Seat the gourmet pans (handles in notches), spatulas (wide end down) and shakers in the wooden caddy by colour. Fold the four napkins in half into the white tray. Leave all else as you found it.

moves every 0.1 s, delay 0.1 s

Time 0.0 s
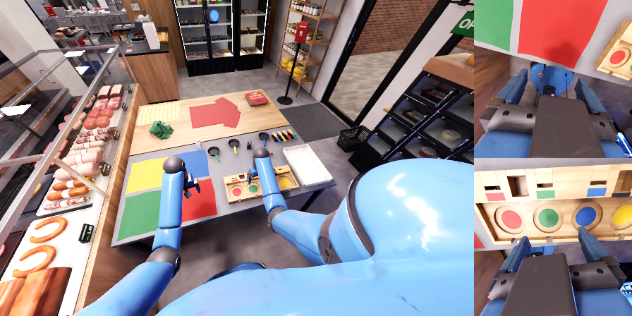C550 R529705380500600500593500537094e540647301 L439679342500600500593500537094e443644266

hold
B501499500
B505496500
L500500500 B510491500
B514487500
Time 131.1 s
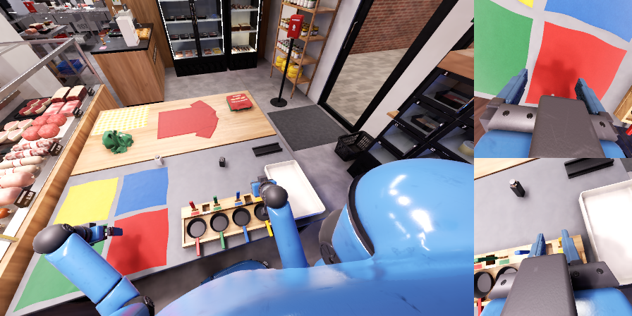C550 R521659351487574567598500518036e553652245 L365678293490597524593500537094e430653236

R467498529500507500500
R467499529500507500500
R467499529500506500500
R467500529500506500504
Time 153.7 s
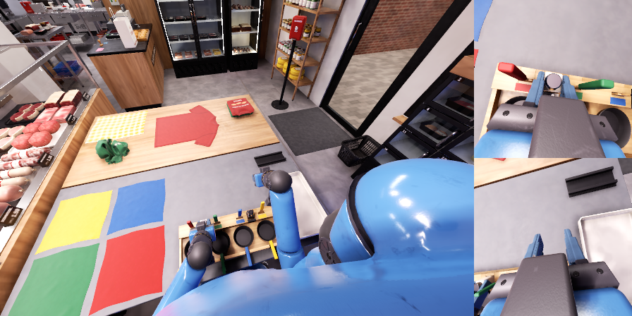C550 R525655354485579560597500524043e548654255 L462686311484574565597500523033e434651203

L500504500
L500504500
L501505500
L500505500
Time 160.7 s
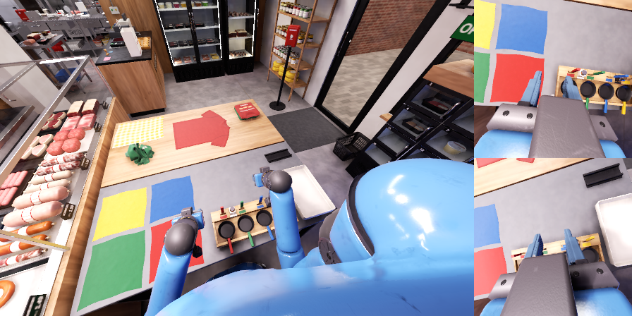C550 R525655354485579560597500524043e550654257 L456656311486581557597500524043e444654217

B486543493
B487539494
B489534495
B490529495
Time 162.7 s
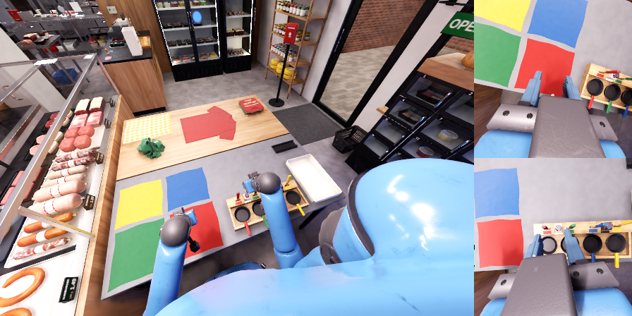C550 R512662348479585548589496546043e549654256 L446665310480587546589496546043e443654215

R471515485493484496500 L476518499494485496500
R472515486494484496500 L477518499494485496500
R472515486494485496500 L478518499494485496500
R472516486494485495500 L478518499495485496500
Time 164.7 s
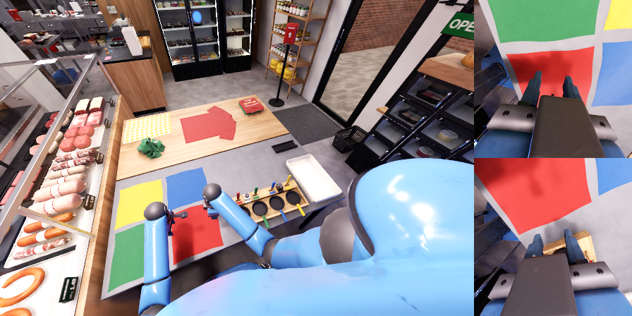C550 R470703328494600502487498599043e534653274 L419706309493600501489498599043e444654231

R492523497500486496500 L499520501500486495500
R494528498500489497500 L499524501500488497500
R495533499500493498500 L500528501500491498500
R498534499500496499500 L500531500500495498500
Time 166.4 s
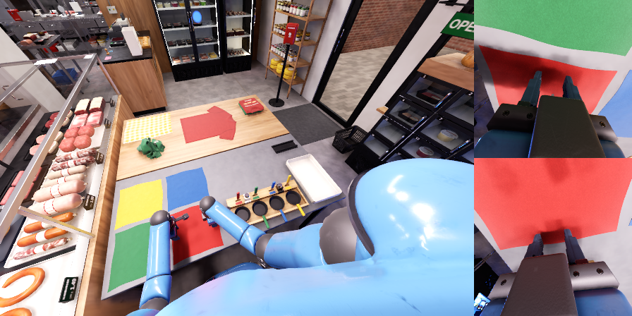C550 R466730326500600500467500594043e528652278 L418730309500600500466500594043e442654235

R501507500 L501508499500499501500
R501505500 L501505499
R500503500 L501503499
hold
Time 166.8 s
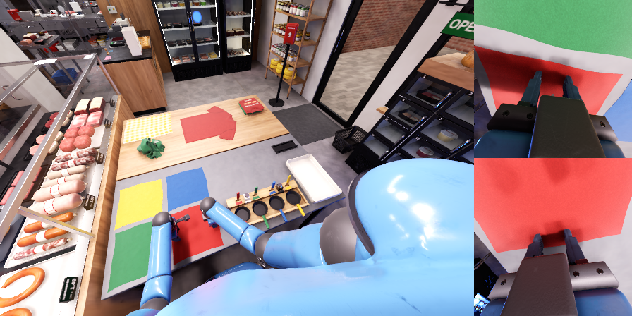C550 R467733326500600500466500594043e527652279 L419733309499600500465500594043e442654235

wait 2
R500500500
R500502500 L500501500
R500503500
R500502500 L500501500
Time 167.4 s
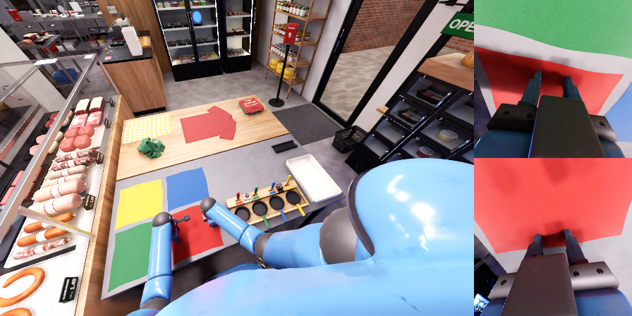C550 R467733326500600500466500594043e527651279 L419733309499600500465500594043e442654235

R500502500 L500501500
hold
R500503500 L500502500
hold
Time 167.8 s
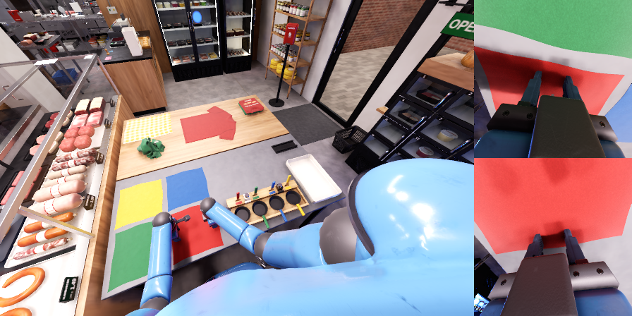C550 R466733327500600500466500594043e526651280 L419733309499600500466500594043e442654236

hold
hold
R500502500500500500496 L500502500500500500496
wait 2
L500501500
hold
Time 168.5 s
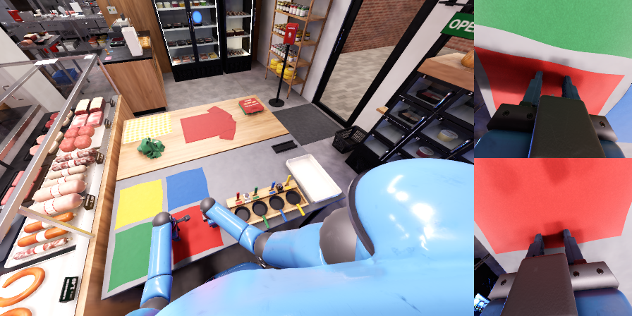C550 R466733327500600500466500594040e526651280 L419733309499600500466500594040e442654236

R500503500 L500502501500500500497
hold
R500502500
R500502500500500500495 L499502500500500500497
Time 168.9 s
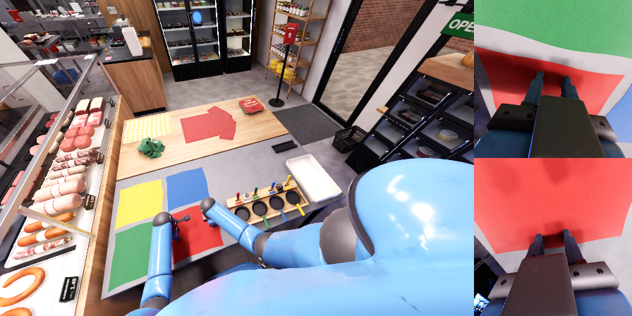C550 R466733327500600500466500594040e526651280 L419733309499600500466500594037e442654236

hold
R500503500 L500502500
hold
hold
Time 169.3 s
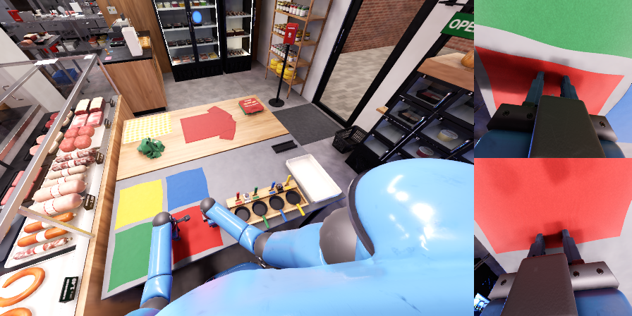C550 R466733327500600500466500594036e526651280 L419733309499600500466500594035e442654236

R500502500500500500497
R500502500500500500494 L500502500500500499495
hold
R500503500 L500503500500500500500
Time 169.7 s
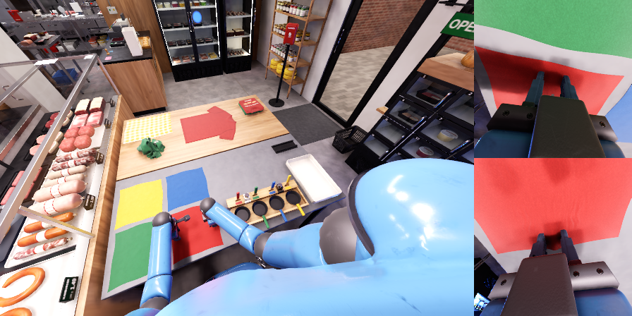C550 R466733326501600500466500594030e526651280 L419733309500600500466500594035e442654236

hold
L500502500
R500502501 L500502500500500500497
R500502501499500500495 L500503500500500500495
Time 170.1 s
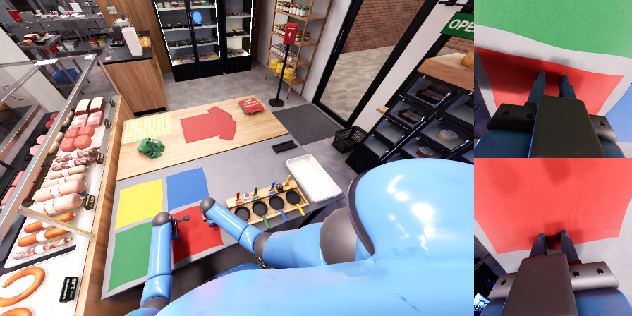C550 R466733327501600500466500594030e526651280 L419733309500600500466500594028e442654236

R500503500
hold
L499502500500500500497
R500502500500500500497
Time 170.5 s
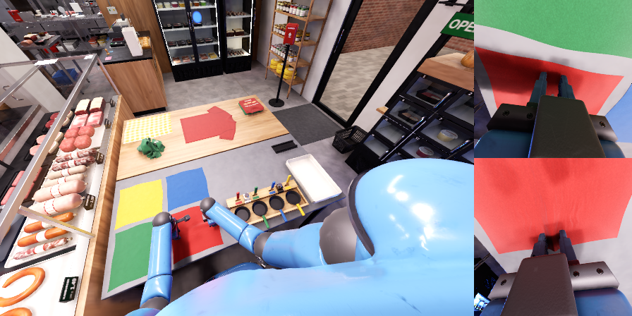C550 R466733327500600500466500594026e526651280 L419733309499600500466500594023e442654236

R501503500
R501503500500500500497 L500503500500500500497
L500503500500500500497
R500503500500500500497 L500502500500500500497
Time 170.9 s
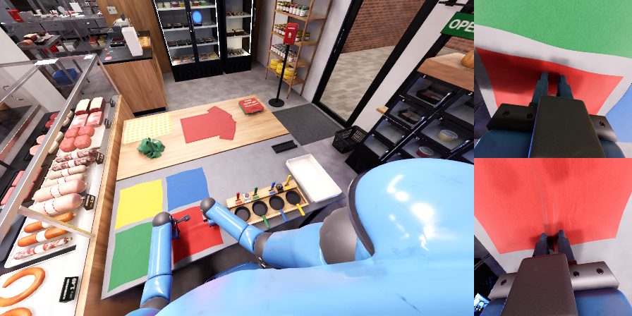C550 R466733327500600500466500594021e526651280 L419733309500600500466500594021e442654236

hold
R500503500500500500496 L499503501500500500496
hold
hold
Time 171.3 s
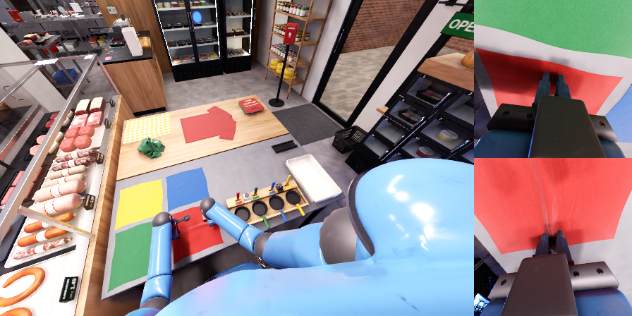C550 R466733327500600500466500594015e526651280 L418733309500600500466500594015e442654236

hold
R500502501499500500495 L500502501500500500495
R500503501
R500503501500500500497 L500503500500500500497
hold
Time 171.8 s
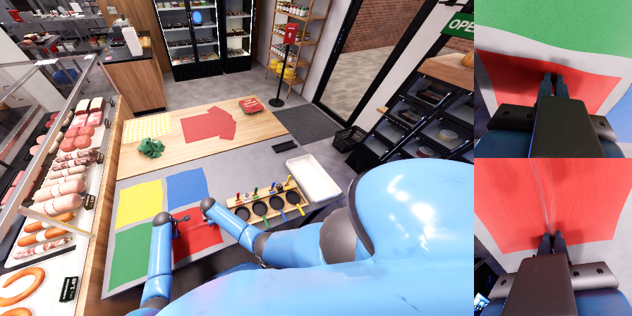C550 R466733327500600500466501594010e526651280 L419733309499600500466500594011e442654236

R501502500500500500497
hold
R501503500 L500503500500500500495
hold
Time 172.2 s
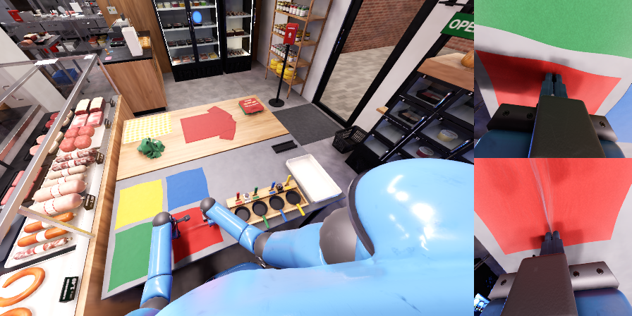C550 R466733327500600500466500594002e526651280 L419733309499600500466500594006e442654236

hold
R501503500500500500490
hold
hold
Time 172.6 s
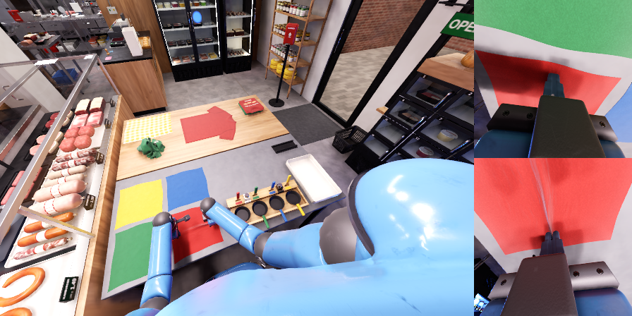C550 R466733327500600500466500594002e526651280 L419733309499600500466500594000e442654236

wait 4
L500500500500500499500
L500498500500500499530
L500496500
L500496500500500500540
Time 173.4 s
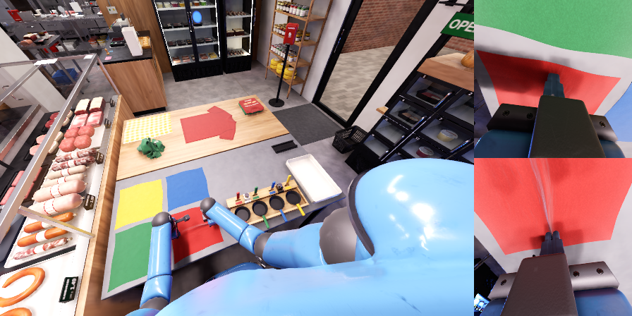C550 R466733327500600500466500594002e527651279 L419732309500600500466500594001e442654235

L502497501500500500540
L504499502500500500540
L503502502
L501503501
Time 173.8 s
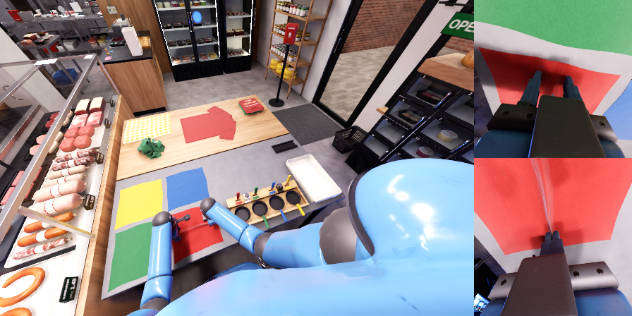C550 R466733327500600500466500594002e527651280 L420732309500600500466500594052e442654235

L500503501
L500503500
L500502500
hold
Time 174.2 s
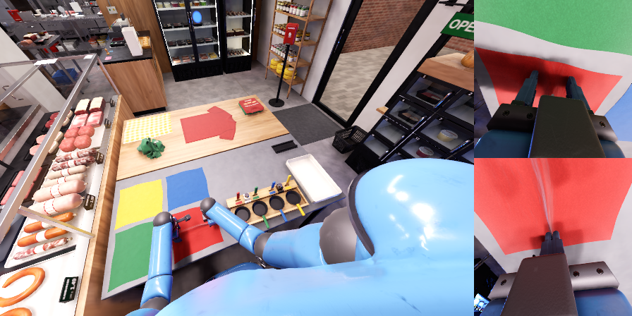C550 R466733327500600500466500594002e527651279 L420733309500600500466500594056e442654236

hold
hold
hold
hold
L501501501
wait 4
L500502501
hold
L500503501
hold
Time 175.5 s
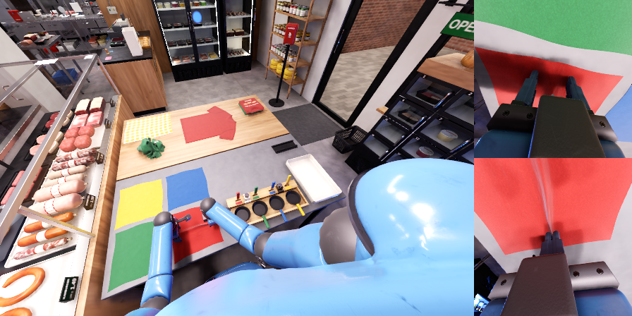C550 R466733327500600500466500594002e526651280 L420733310500600500466500594056e442654236

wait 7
L500503501500500499494
hold
hold
hold
hold
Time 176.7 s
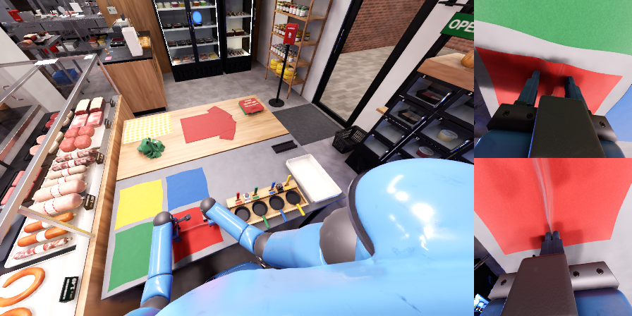C550 R466733327500600500466500594002e526651280 L420733310500600500466500594050e442654236

hold
L501504500500500500494
hold
hold
hold
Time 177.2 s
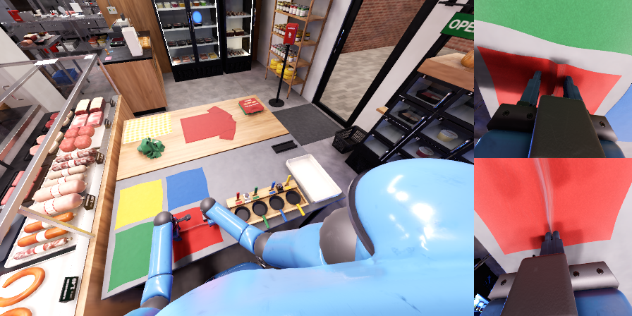C550 R466733327500600500466500594002e526651280 L420733310500600500466500594045e442654236

L500504500500500499493
hold
hold
hold
L500503499500500500493
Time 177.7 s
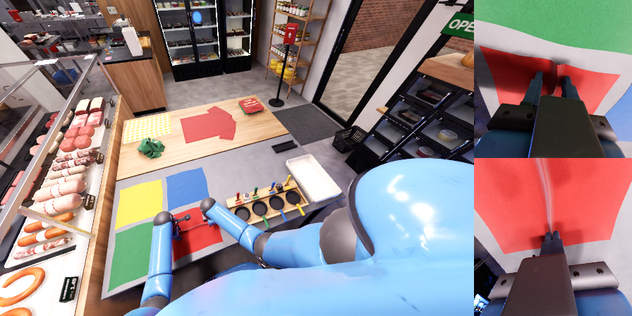C550 R466733327500600500466500594002e526651280 L420733310500600500466500594039e442654237

hold
L500504500
hold
hold
hold
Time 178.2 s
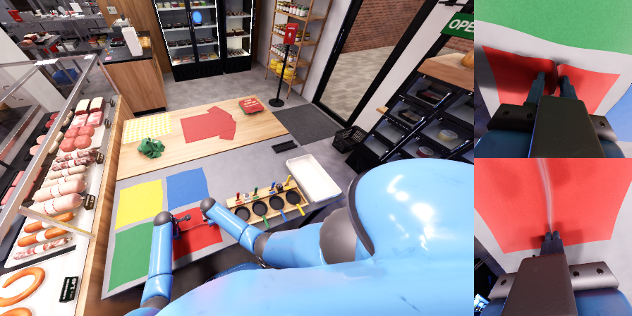C550 R466733327500600500466500594002e526651280 L420733310500600500465500594033e442654236

L500504500500500500494
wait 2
L500503500
hold
L500503500500500499497
L500503500500500499493
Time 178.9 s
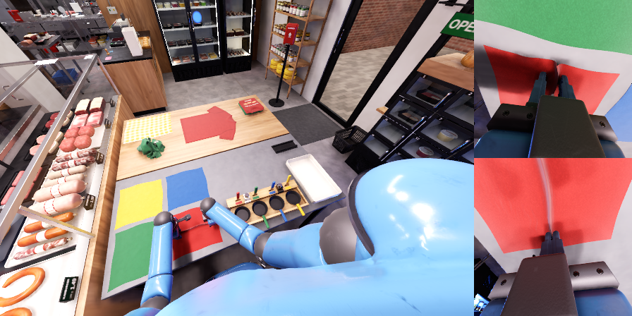C550 R466733327500600500466500594002e526651280 L420733310500600500465500594027e442654236

hold
L500504499
hold
L500504499500500500493
hold
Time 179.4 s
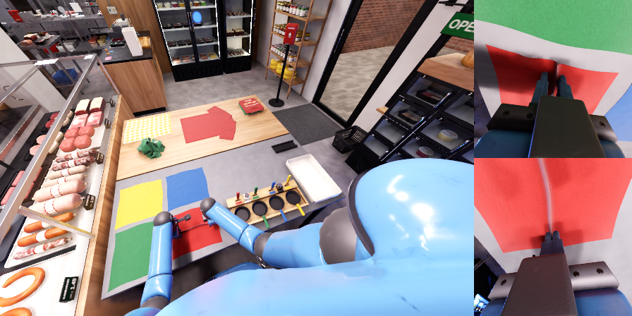C550 R466733327500600500466500594002e526651280 L420733310500600500466500594021e442654236

hold
L500503500
L500503500500500500492
L500504500500500500493
L500504499499500499495
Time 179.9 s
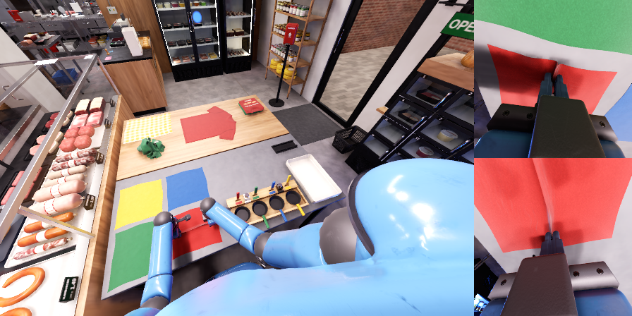C550 R466733327500600500466500594002e526651280 L420733310500600500466500594006e442654236

hold
hold
L500504499500500500500
hold
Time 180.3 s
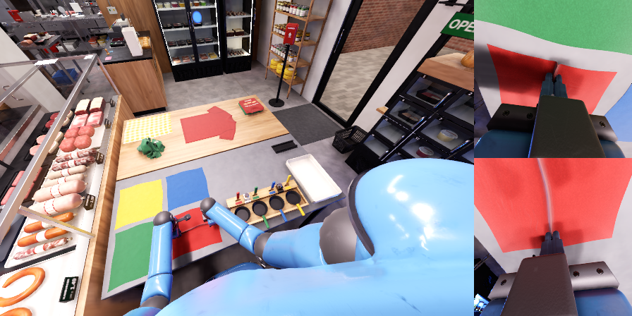C550 R466733327500600500466500594002e526651280 L420733310500600500466500594005e442654237

hold
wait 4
R501498500 L501499498
R501492500 L501493498
R500483500 L500484500
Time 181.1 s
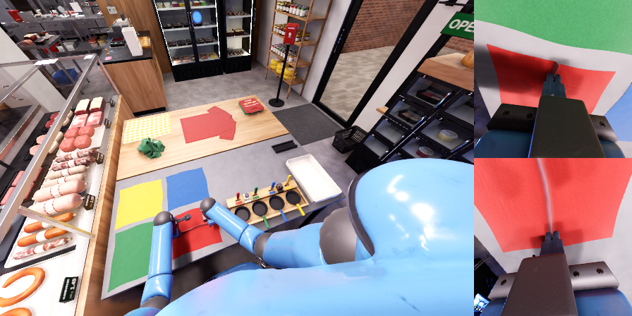C550 R467733326500600500466500594002e527651279 L420733310500600500466500594002e442654236

R500477500 L500477500
R500475499 L500474499500501500500
R500475499 L500474500
R500475500 L500475500
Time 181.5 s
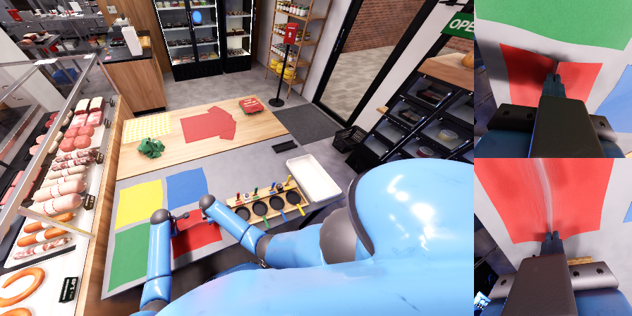C550 R467724326500600500466500594002e529652278 L420724309500600500466500594002e443654234

R500475501 L500475500
R500475500499501500500 L499475500
R500475500 L499475500
R500475500 L500475500
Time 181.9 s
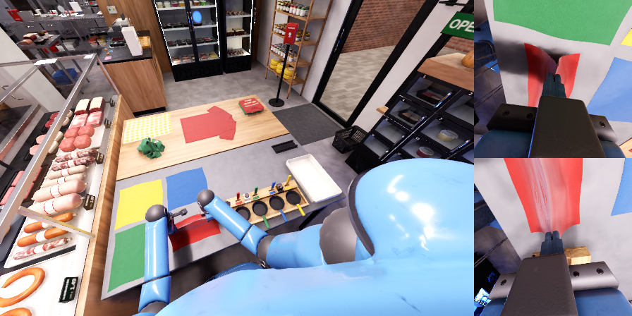C550 R467711326500600500467500594002e530652277 L420712309500600500466500594002e443654233

R500474500 L500475500
R500475500 L500475500
R500475500 L500475500
R500477500 L500477501
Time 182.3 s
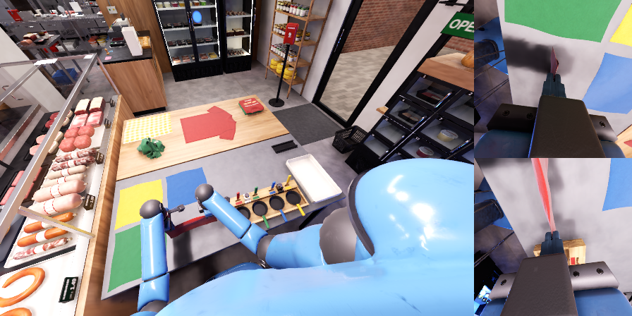C550 R467702326500600500467500594002e529652277 L420702310500600500466500594002e443654234

R500481500 L500481501
R500486500 L500486500
R500491500 L500491500
R500496500 L500496500499501500500
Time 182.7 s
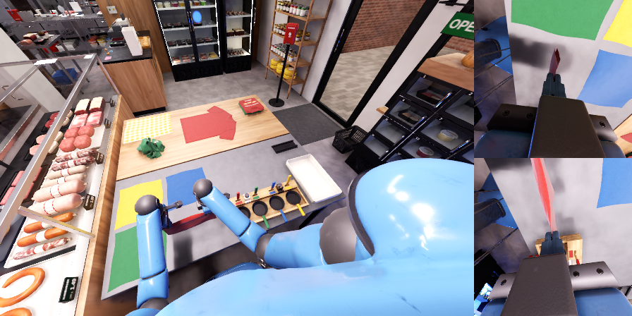C550 R467693326500600500467500594002e528652278 L420693310500600500466500594002e442654236

hold
R500500500 L500500500500500500500
hold
hold
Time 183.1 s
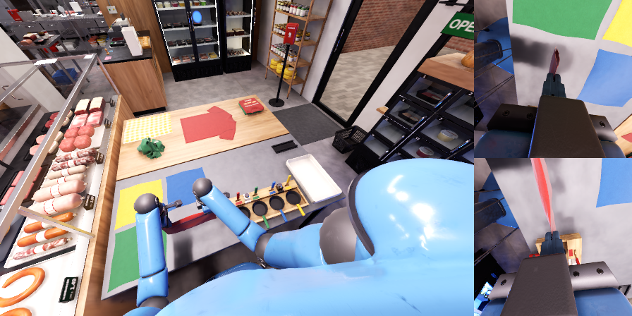C550 R466692326500600499467501594002e528652279 L420692310500600499467501594002e442654236

hold
hold
hold
hold
